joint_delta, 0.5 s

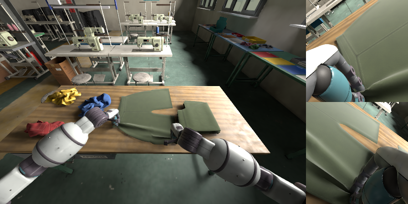R joints 36 47 -49 134 10 -85 62, 494 -137 824, 0 0 -100, 100 -1 0, 0, tips 23 48 152, 29 67 155, 5 59 152. L joints 33 49 -30 119 24 -71 44, 616 271 822, 0 0 -100, -100 -1 0, 1, tips 21 -43 153, 30 -64 155, 5 -65 154. Torso joints 501. Base. Head 0 45. Camera 181 0 1472, 71 0 -71, 0 -100 0

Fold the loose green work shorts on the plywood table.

R504497501490503504496500t503535484i499475489m502492496 L506495498489499503495499t505461483i498527487m501512494 B500500500
